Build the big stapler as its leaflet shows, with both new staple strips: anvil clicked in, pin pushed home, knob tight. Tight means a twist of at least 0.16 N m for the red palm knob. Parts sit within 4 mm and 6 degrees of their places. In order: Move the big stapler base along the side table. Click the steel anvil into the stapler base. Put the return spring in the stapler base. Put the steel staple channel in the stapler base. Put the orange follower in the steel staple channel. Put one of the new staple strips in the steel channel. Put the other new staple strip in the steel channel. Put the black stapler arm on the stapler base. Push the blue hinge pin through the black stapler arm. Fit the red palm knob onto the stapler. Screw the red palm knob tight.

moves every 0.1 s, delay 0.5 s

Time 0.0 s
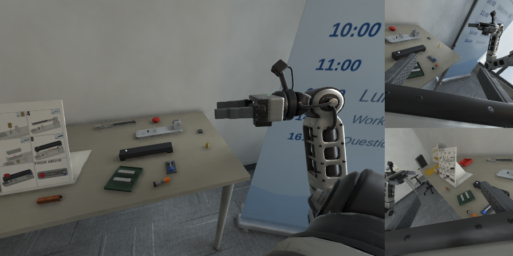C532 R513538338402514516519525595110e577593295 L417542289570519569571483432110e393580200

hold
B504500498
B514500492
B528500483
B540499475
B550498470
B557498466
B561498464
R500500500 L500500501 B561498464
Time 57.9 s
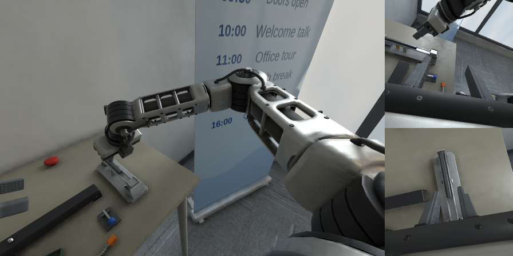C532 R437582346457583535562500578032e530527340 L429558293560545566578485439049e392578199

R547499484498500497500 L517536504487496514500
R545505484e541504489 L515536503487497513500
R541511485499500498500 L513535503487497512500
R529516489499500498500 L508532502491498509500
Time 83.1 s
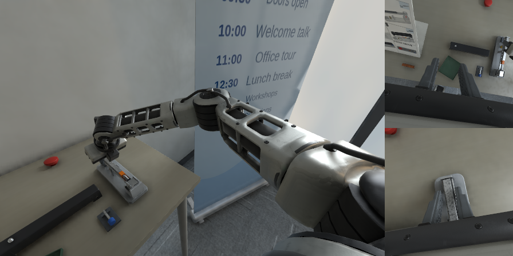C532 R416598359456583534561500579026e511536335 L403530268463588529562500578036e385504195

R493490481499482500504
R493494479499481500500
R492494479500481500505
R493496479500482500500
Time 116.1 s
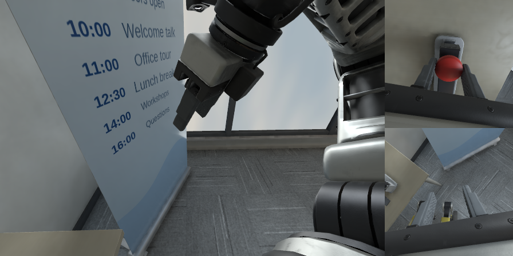C532 R497530310462588530562500578049e577509326 L373593255500600500519500598044e381522184

L500502499500554500500e500501499
L500501499500554500500
L500501500500554501500
L499502500500554501500
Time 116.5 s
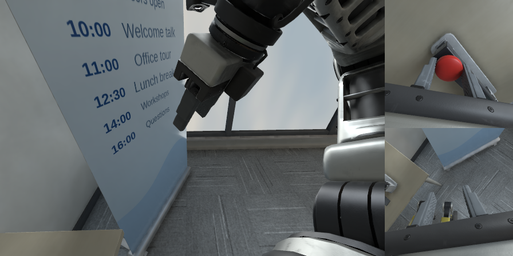C532 R497530310462588530562500578049e577509326 L373593255500600500584500554044e381523184

L499502500500553500500e500499501
L499501500500553500500
L500501500500554501500
L500501499500554501500
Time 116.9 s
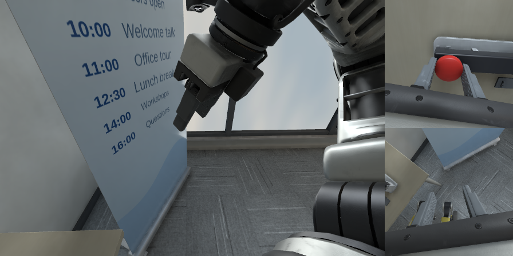C532 R497531310462588530562500578049e577509326 L373593255500600500597500477044e380523184

L500501500500553500500
L500501500499553500500e500499501
L500501500499554500500
L500501500500554500500
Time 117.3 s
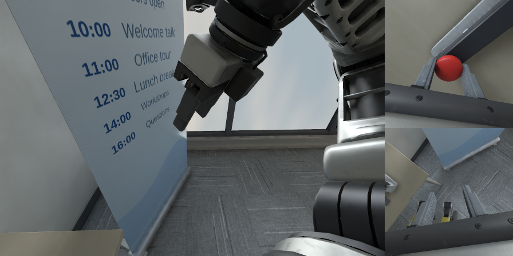C532 R497531310462588530562500578049e577509326 L373593255500600500551500414044e380524184

L500502499500553500500
L500501499500553501500e500500501
L500501500499550500500
L500502500499531500500
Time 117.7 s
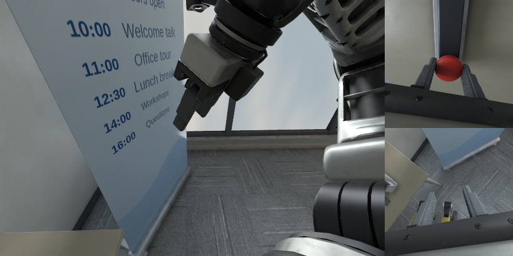C532 R497530310462588530562500578049e577509326 L373593255500600500473500404044e380524184

L500501500500511500500
hold
hold
L500502500499500500512
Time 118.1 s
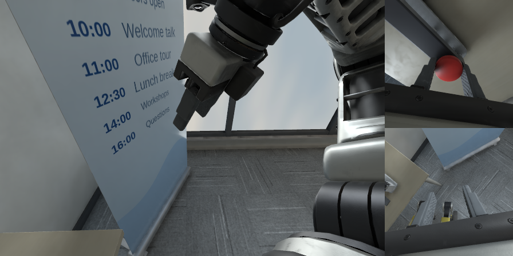C532 R497530310462588530562500578049e577509326 L373593255500600500408500460044e380525184

hold
hold
L500499500
L500499500501496501500
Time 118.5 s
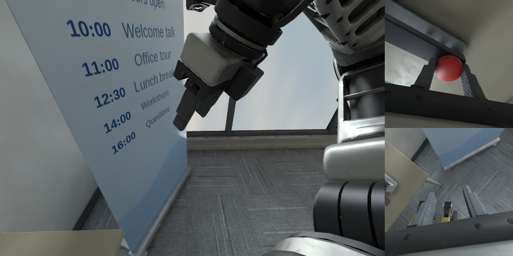C532 R497530310462588530562500578049e577509326 L373593255500600500405500469044e380525184

L500499500501477501500
L500500500500457500500e500498501
L500500500500448499500
L500500500500446500500
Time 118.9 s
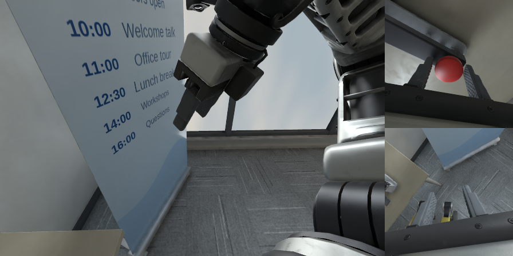C532 R497530310462588530562500578049e577509326 L373593255500600499405500470056e380525184

L500500499500446500500e500499501
L500500500500446500500
L500500500501446500500
L500500500501446500500e501496499
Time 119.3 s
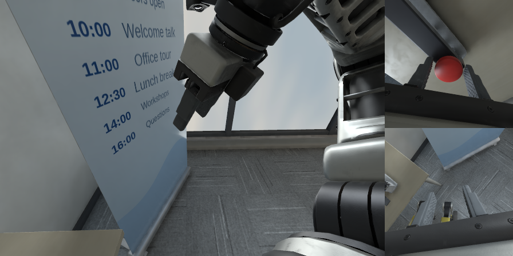C532 R497530310462588530562500578049e577509326 L373593255500600500426500432056e380525184

L500500500500446500500
L500500501500447500500
L500500500500446500500
L499500500501446500500
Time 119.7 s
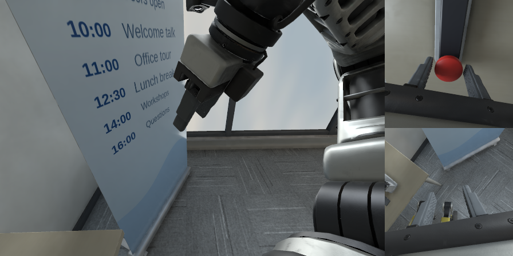C532 R497531310462588530562500578049e577509326 L373593255500600500499500400056e380525184

L500500500501446500500e500498501
L500500500500446500500
L500500500500446500500
L500501500500446500500e501497499
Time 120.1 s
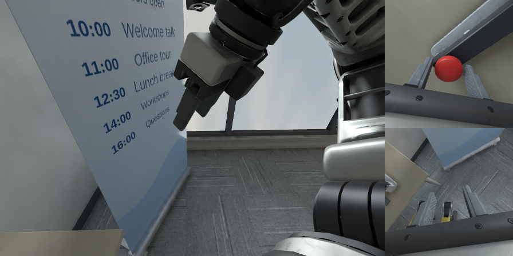C532 R497530310462588530562500578049e577509326 L373593255500600499571500430056e380524184

L500500500501447500500
L500499500500447500500
L500500500500446500500
L500500500500446500500e500497501
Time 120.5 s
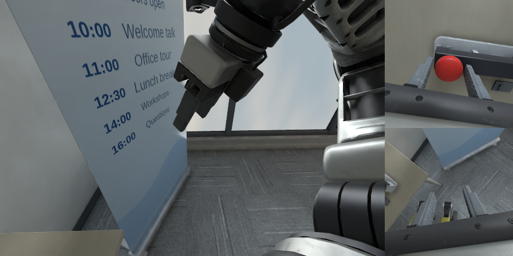C532 R497531310462588530562500578049e577509326 L373593255500600500600500504056e380524184

L500500500500446500500
L500500500500446500500
L500500500500446500500
L500500500501446500500
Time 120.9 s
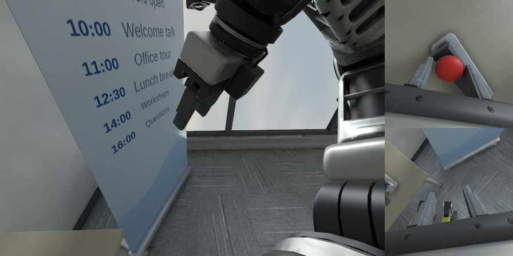C532 R497530310462588530562500578049e577508326 L373593255500600500566500575056e381522184

L500500500501446500500
L500500500500446500500
L500500500500446499500
L500500500500450499500
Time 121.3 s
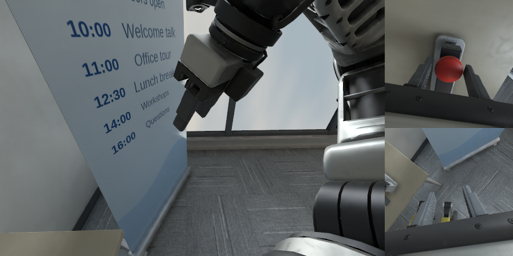C532 R497531310462588530562500578049e577509326 L373593255500600500481500598056e381523185

L500500499500469500500
L500500500500489500500
hold
hold
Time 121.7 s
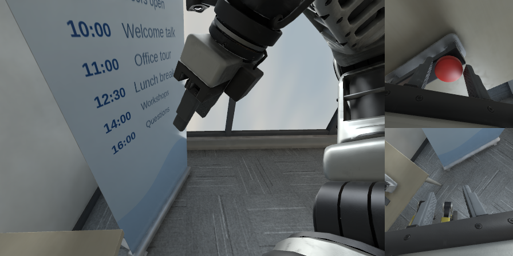C532 R497531310462588530562500578049e577509326 L373593255500600500421500562056e381523184

L500500500500500500484
hold
hold
hold
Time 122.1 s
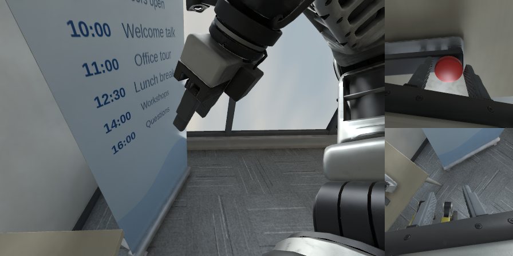C532 R497531310462588530562500578049e577509326 L373593254500600500404500528056e380523184

L500500500500504500500
L500500500500523500500
L500500500500543500500
L500500500500552500500e500500501
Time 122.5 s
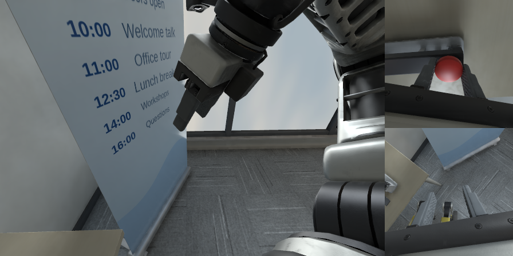C532 R497531310462588530562500578049e577509326 L373593255500600500404500528045e381523184

L500500500500554501500
L500500500500554501500
L500500500500554500500e500500500
L500500500500554500500
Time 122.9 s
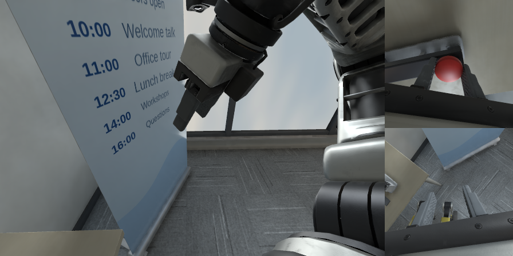C532 R497531310462588530562500578049e577509326 L373593255500600500418500558045e380524184

L500500500500554500500
L500500500500554500500
L500500500500554501500e500500500
L500500500500554501500
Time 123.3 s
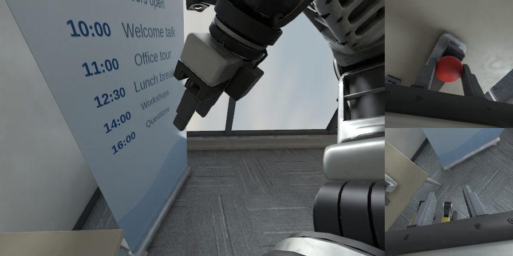C532 R497530310462588530562500578049e577509326 L373593255500600500476500597045e380524184

L500500500500554500500
L500500499499554500500
L500500499499554500500e500499501
L500500500500554500500
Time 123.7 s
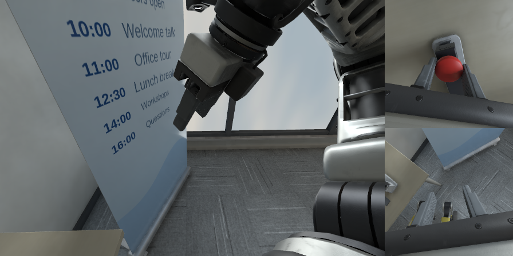C532 R497530310462588530562500578049e577509326 L373593255500600500554500584045e380525184

L500500500500554501500
L500500500500554501500
L500500500500554500500e500499501
L500500500500554500500
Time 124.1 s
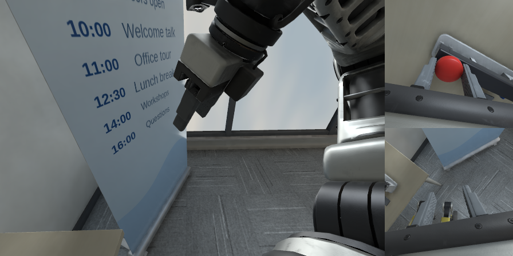C532 R497531310462588530562500578049e577509326 L373593254500600500598500519045e380525184

L500500500500554500500
L500500500500554500500
L500500500500554500500e500499501
L500500500500554500500
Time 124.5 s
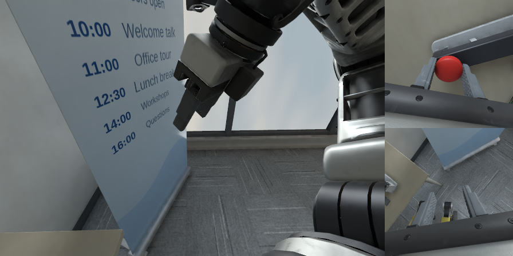C532 R497531310462588530562500578049e577509326 L373593254500600500581500442045e380526184

L500500500500554500500
L500500500500554500500
L500500500500554500500e500499501
L500500500500554500500
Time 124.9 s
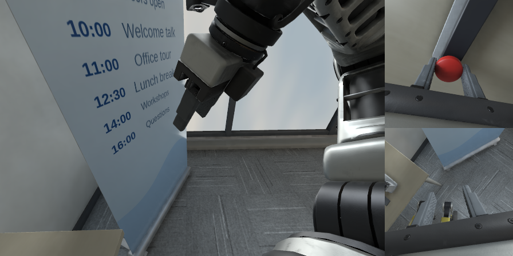C532 R497531310462588530562500578049e577509326 L373593254500600500514500401045e380526184

L500500500500550500500
L500500500500531500500
L500500500500511500500
hold
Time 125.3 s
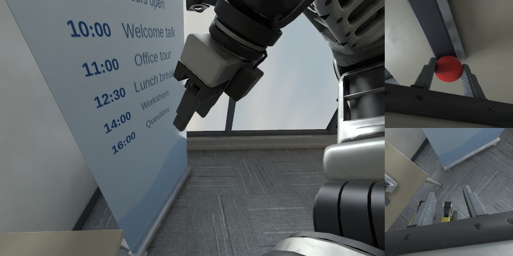C532 R497531310462588530562500578049e577509326 L373593254500600500438500422045e380527184

hold
L500500500500500500512
hold
hold
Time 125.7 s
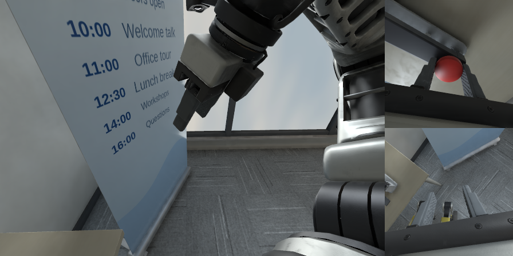C532 R497531310462588530562500578049e577509326 L373594255500600500405500469045e380527183

hold
L500500500500496500500
L500500500500478500500
L500500500500458500500
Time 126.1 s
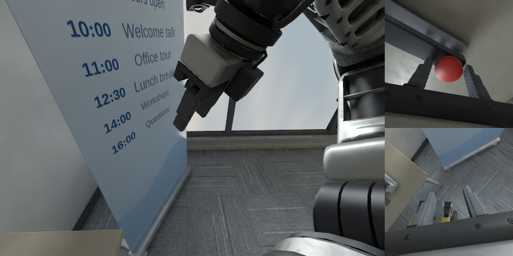C532 R497531310462588530562500578049e577509326 L373594255500600500405500469056e380527184

L500501500500448500500e500498502
L500501500500446500500
L500500500500446500500
L500499500500446500500e500498501
L500499500500446500500
